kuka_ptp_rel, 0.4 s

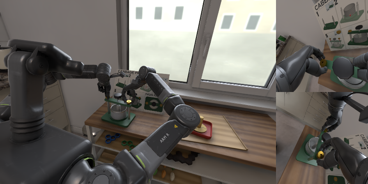R joints 112 28 -74 78 109 -77 -29, 585 -46 155, 0 0 -100, 16 99 1, 31, tips 15 24 124, 24 70 125, 6 70 125, -10 40 66, -22 39 60. L joints 130 23 -96 95 76 -103 105, 586 110 155, 0 0 -100, -78 -63 0, 29, tips 15 -24 124, 24 -68 126, 6 -69 126, -10 -41 66, -21 -39 60. Torso joints 114. Base. Camera -25 -341 539, 84 33 -43, 38 -93 3

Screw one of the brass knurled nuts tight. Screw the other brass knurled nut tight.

R: PTP_REL {A1 1.49, A2 2.08, A3 -2.22, A4 5.41, A5 -5.57, A6 4.15, A7 14.37}
R: GRIP(23.3)
R: SET_thumb({thumb_x -0.4, thumb_y 0.9, thumb_z 0.1})
R: SET_index({index_x 0.0, index_y -1.1, index_z 0.0})
R: SET_middle({middle_x 0.0, middle_y -1.7, middle_z 0.0})
L: PTP_REL {A1 -0.48, A2 3.73, A3 1.28, A4 3.79, A5 -1.82, A6 5.52, A7 -9.57}
L: GRIP(6.8)
L: SET_thumb({thumb_x 0.7, thumb_y -17.7, thumb_z -5.9})
L: SET_index({index_x -1.7, index_y 9.9, index_z -3.7})
L: SET_middle({middle_x 0.0, middle_y 8.4, middle_z -3.7})
L: SET_ring({ring_x 0.0, ring_y 0.0, ring_z -3.1})
L: SET_little({little_x 0.8, little_y 0.0, little_z -3.1})
